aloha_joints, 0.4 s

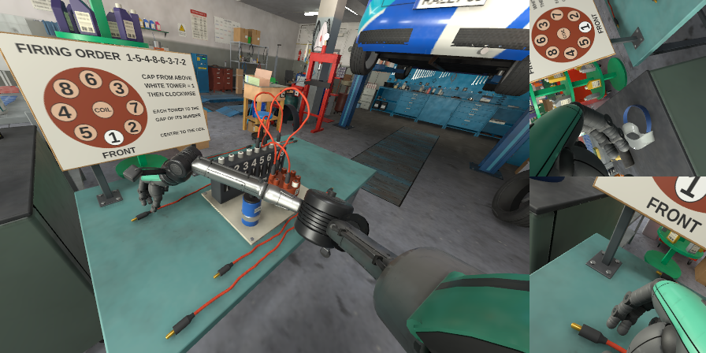R joints 79 21 -65 73 59 -54 29, 674 17 844, -1 27 -96, 92 38 10, 24, tips 15 27 124, 23 66 125, 6 66 125, -10 41 66, -22 39 59. L joints 102 76 -46 122 72 -99 -26, 471 369 1145, 35 68 -64, -75 61 25, 24, tips 15 -27 124, 24 -66 125, 7 -66 125, -10 -40 66, -21 -39 60. Torso joints 173. Base. Head -30 22. Camera 178 -46 1236, 70 -46 -54, -49 -87 11
[1.777, 1.332, -0.797, 2.131, 1.253, -1.733, -0.451, 0.25, 0.015, -0.027, 0.124, 0.024, -0.066, 0.125, 0.007, -0.066, 0.125, -0.010, -0.040, 0.066, -0.021, -0.039, 0.060, 1.382, 0.368, -1.132, 1.277, 1.022, -0.940, 0.503, 0.25, 0.015, 0.027, 0.124, 0.023, 0.066, 0.125, 0.006, 0.066, 0.125, -0.010, 0.041, 0.066, -0.022, 0.039, 0.059, 0.173, 0.000, 0.000, 0.000, -0.521, 0.384]

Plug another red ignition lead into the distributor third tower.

[1.777, 1.332, -0.796, 2.131, 1.253, -1.733, -0.451, 0.25, 0.015, -0.027, 0.124, 0.024, -0.066, 0.125, 0.007, -0.066, 0.125, -0.010, -0.040, 0.066, -0.021, -0.039, 0.060, 1.379, 0.361, -1.133, 1.263, 1.027, -0.931, 0.496, 0.25, 0.015, 0.027, 0.124, 0.023, 0.066, 0.126, 0.006, 0.066, 0.125, -0.010, 0.041, 0.066, -0.021, 0.039, 0.059, 0.173, 0.000, 0.000, 0.000, -0.518, 0.384]
